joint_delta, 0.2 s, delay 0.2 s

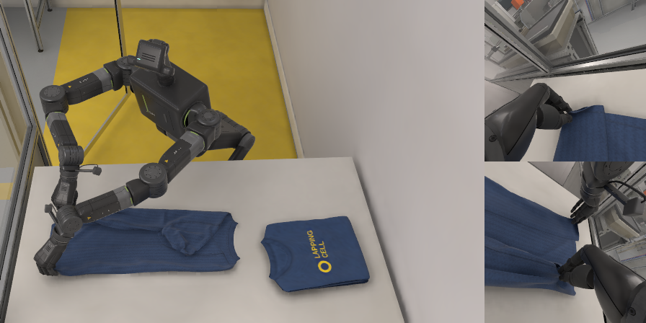R joints 103 13 -89 81 68 -68 47, 598 50 856, -6 -3 -100, 90 43 -7, 0, tips 15 46 125, 23 51 126, 7 45 124, -13 47 122, -28 49 109. L joints 101 11 -90 30 78 -54 19, 789 170 840, 0 1 -100, -100 6 0, 0, tips 14 -39 126, 21 -54 127, 1 -53 127, -13 -47 122, -28 -49 109. Torso joints 167. Base. Camera 1119 1140 2465, -53 -37 -76, -64 76 8

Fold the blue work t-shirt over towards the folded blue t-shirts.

R504488506476514496480500t505535482i495477490m498494496r500501500l500501500 Lt505462480i498523490m504513493r500500500l500499500 B500500500
